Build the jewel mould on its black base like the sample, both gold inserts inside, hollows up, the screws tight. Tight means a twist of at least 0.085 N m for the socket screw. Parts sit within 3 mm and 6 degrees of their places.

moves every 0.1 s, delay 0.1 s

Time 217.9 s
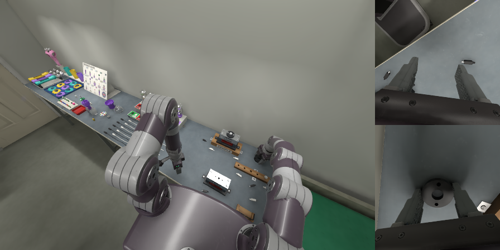C549 R629716354499600501503501400055e598618305 L484687328500600500471500596070e480560316

R495479498
R483468496500502499500
R467463491499504500500
R453462488499505500500
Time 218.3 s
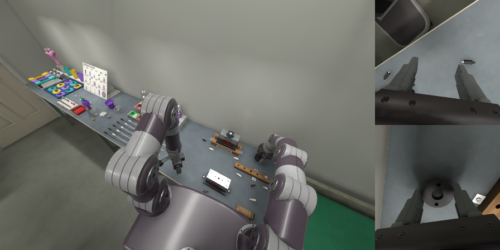C549 R625707353500600501501501400055e595602306 L483687328500600500470500596070e479560316

R443465486499506500500
R439469486499507501500
R438472485500507501500
R438475485500507501500
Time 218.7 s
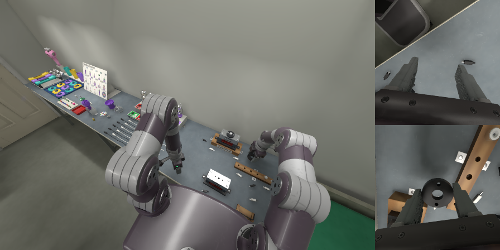C549 R602694348501600501493501400055e582581304 L484687328500600500471500596070e480560316

R437477485499507501500
R436479485499507501500
R436481485499507501500
R439485485499507501500
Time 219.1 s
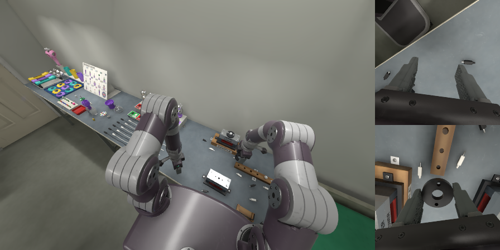C549 R576685342501600501483501402055e566569301 L484687328500600500471500596070e480560317

R444489486500507501500
R458496490500505501500
R473501494500503501500
R488503497
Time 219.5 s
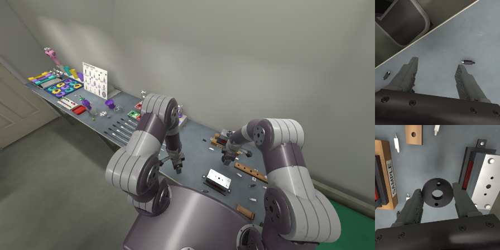C549 R558681338501600501475501403055e557565298 L484687328500600500471500596070e480560317

hold
hold
hold
hold
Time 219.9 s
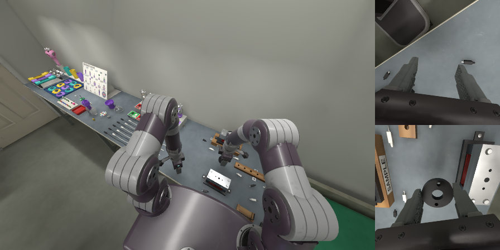C549 R554683337500600501474501403055e555566299 L484687328500600500471500596070e480560316

R499499499
B496500500
B484498500
B467496501
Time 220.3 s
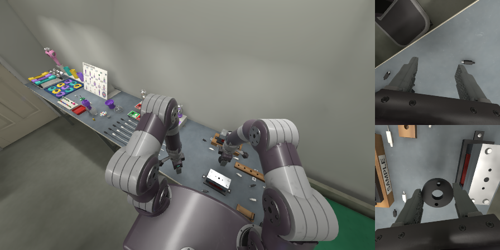C549 R554683337500600501474501403055e554566296 L484687327500600500471501596070e479560314

L499498495501500500500 B455495501
B450495501
B455495501
B467497501
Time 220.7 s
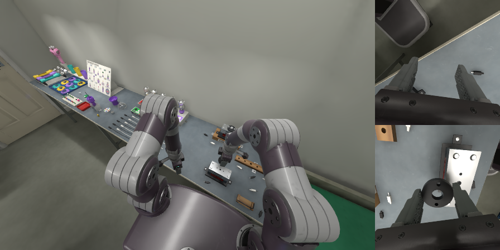C549 R554682337500600502474501403055e554566298 L484686328500600501470500596070e480560316

B484499500
hold
hold
hold
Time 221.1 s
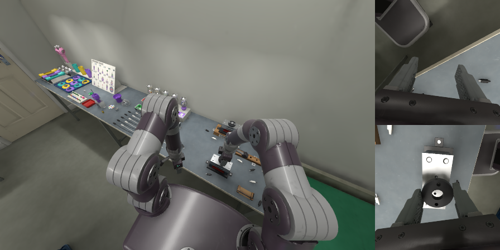C549 R554683338500600501474501403055e555566299 L484687329500600500471500596070e481561318

hold
L499498495
hold
hold
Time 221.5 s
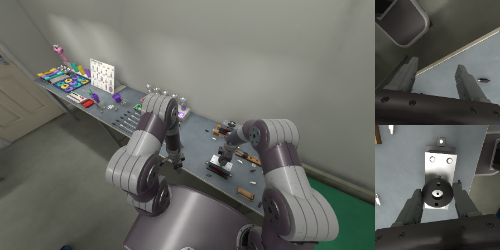C549 R554682337500600501474501403055e555566299 L484687328500600500471500596070e481560317

hold
R501504500499499500500
R500509499499498500500
R500511498
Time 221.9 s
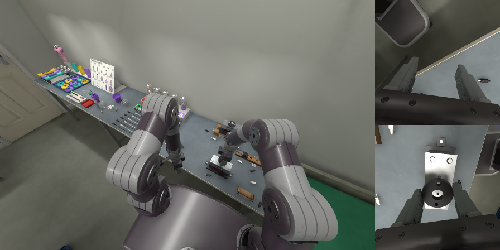C549 R554684337500600500475500403055e555568300 L484687328500600500471500596070e480560317

R500509499500499500500
R501506499
hold
R500499499
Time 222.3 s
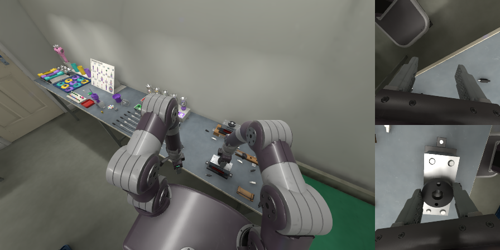C549 R554688337500600499476499403055e555570301 L484687328500600500471500596070e480560317

hold
hold
R499500499
R498501499
R498502499
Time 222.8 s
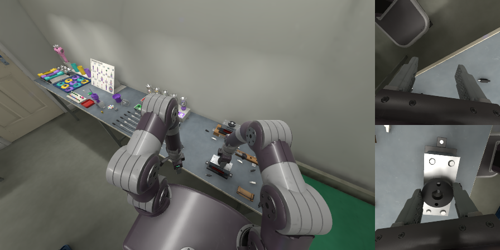C549 R554688337500600499476499403055e555570302 L484687328500600500471500596070e480560317

R499502499
R500502498
R500503499
R500504499
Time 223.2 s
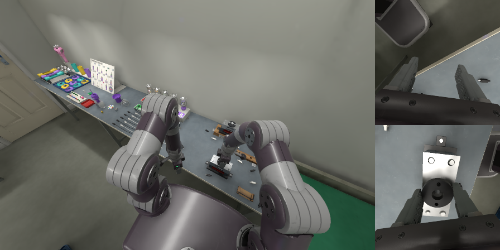C549 R554690337500600500476499403055e555572302 L484687328500600500471500596070e481560317

R500504499
R500499499
hold
hold
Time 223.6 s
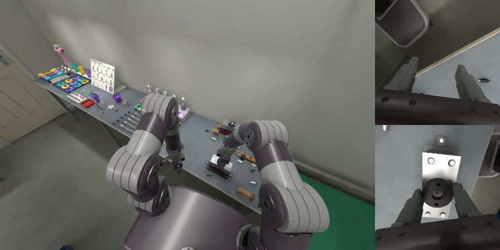C549 R554690337500600500476500403055e555572303 L484687328500600500471500596070e481560317

hold
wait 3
R500500498
hold
hold
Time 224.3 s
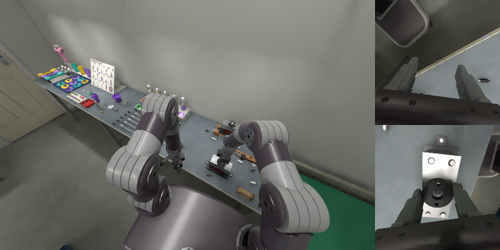C549 R554690337500600500476500403055e554572302 L484687328500600500471500596070e481560317

R500499499
hold
R500498499500501500500
hold
R501499498
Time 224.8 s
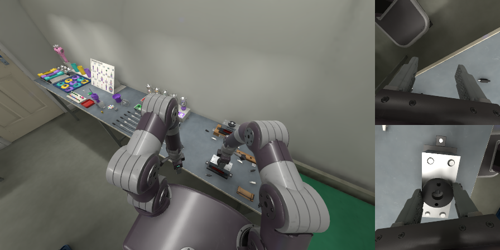C549 R553690337500600500475500403055e554572302 L484687328500600500471500596070e480560317

R501501498
R500503499
R500504499
R500499499
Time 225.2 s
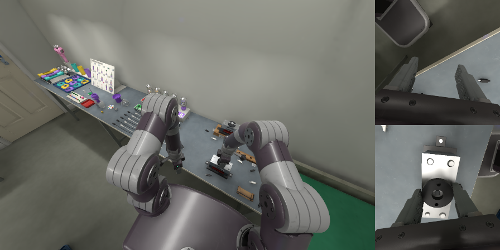C549 R554690337500600500475500403055e555572303 L484687328500600500471500596070e481561318

hold
hold
hold
hold
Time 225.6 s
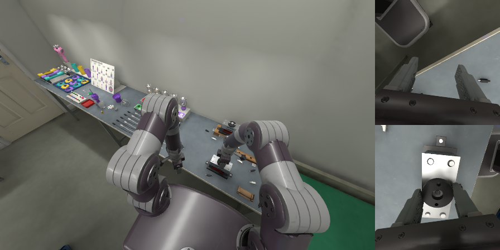C549 R554690337500600500475500403055e554572302 L484687328500600500471500596070e480560317

hold
hold
R500500499
hold
hold
R500499499
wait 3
R500499499500500500513
hold
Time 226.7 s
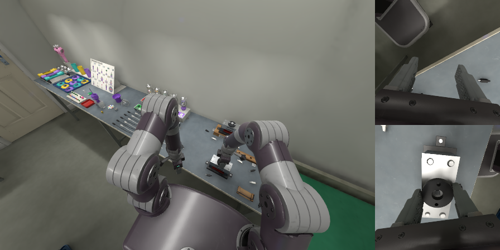C549 R554690337500600500475500403055e554572302 L484687328500600500471500596070e480560317

hold
hold
R500496499
R500488499
R504483499
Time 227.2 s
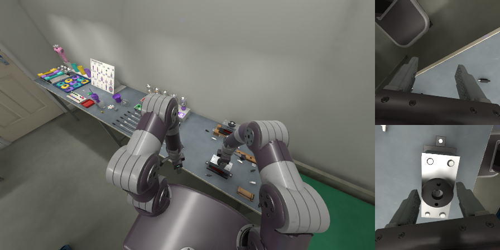C549 R554689337500600500475500403068e554570301 L484687328500600500471500596070e480560317

R513485499
R527490499
R544497500
R558502501
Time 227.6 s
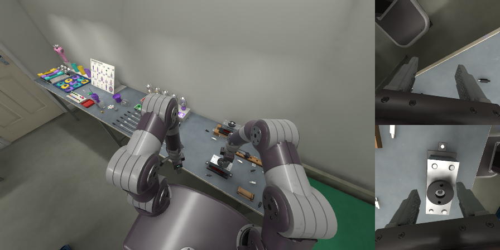C549 R562684337500600500475500403068e561568300 L484687328500600500471500596070e481560317

R564506500
R567508500
R567510500501501499500
R567511500
